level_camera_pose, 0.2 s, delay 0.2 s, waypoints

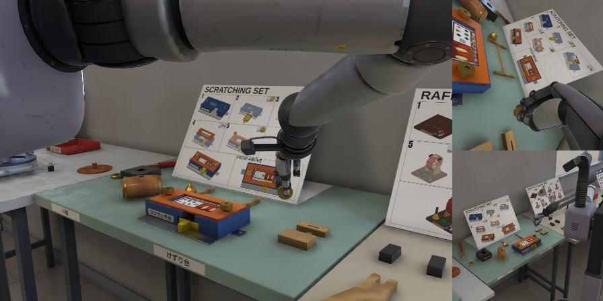R 109 233 733, 2 99 14, 4 -14 99, 0, tips 11 34 104, 21 43 104, 5 43 105, -8 36 47. Base. Camera 315, 0 20 98, 100 2 0
R527558433502599514504486599000t500500500i500500500m500500500r500500500 B500500500

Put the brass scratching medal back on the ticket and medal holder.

R537558431507599513531485594000t502530483i497493497m498481487r500499501 B500500499
